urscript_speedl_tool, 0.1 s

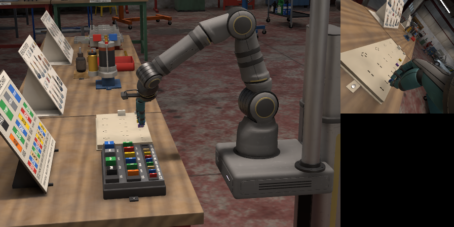R -102 557 1792, -2 100 8, -16 -8 98, 0, tips 13 34 105, 19 47 105, 5 46 105. Base. Camera 628, 0 29 96, 100 1 0

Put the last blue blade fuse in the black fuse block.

speedl(in_tool([0.017, -0.232, -0.018, 0.00, 0.00, 0.00]), a=5)
rq_move(253)
set_thumb([0.000, 0.000, 0.000])
set_index([0.000, 0.000, 0.000])
set_middle([0.000, 0.000, 0.000])
set_base([0.000, 0.000, 0.00])
